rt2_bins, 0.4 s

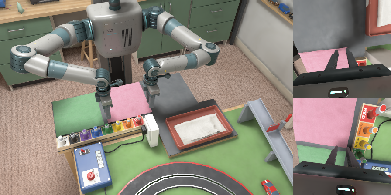R 521 -191 56, 0 0 -100, 100 -1 0, 34. L 522 48 53, 0 -1 -100, 100 0 0, 32. Camera 1376 -290 1130, -62 23 -75, 33 94 1

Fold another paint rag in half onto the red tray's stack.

0 128 126 109 128 128 128 187 128 127 109 130 128 126 191
